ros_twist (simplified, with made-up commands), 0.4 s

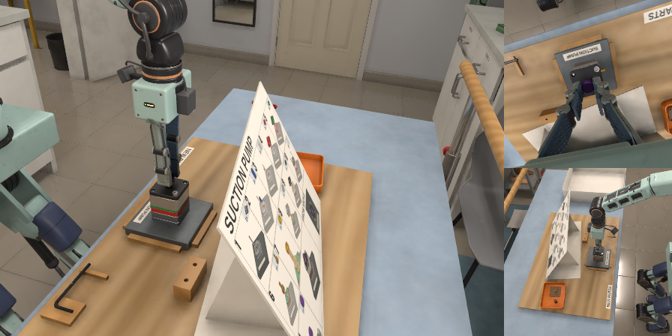R 479 -6 139, 0 1 -100, 1 100 1, 21. Base. Camera 778 -587 569, -20 82 -54, 96 27 6

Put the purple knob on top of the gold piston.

twist: {linear: {x: 0.000, y: 0.000, z: -0.031}, angular: {x: 0.00, y: 0.00, z: 0.00}}
gripper: {position: 0.010}
cmd_vel: {linear: {x: 0.000, y: 0.000}, angular: {z: 0.000}}
